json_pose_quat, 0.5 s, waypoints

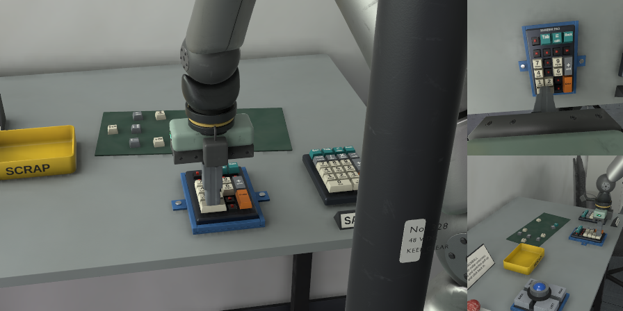R 457 192 48, 2 0 -100, 0 -100 0, 0. Camera -424 318 647, 84 -15 -51, -18 -98 0
{"arm": {"position": [0.457, 0.192, 0.048], "rotation": [0.001, 1.000, 0.001, 0.009], "gripper": 0.000}}

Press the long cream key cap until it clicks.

{"arm": {"position": [0.475, 0.196, 0.052], "rotation": [0.005, 1.000, 0.002, 0.014], "gripper": 0.026}}
